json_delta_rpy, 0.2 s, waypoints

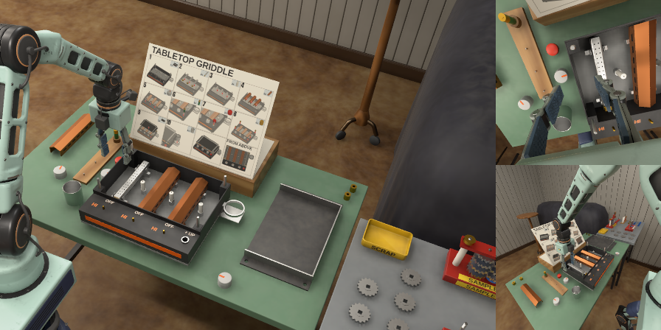R 507 31 130, 0 -1 -100, -4 -100 1, 62. Base. Camera -466 -659 1241, 69 20 -70, 35 -93 8

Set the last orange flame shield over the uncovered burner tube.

{"arm": {"position": {"x": 22.2, "y": 57.9, "z": -1.0}, "rotation": {"roll": 0.2, "pitch": -0.1, "yaw": 0.0}}}
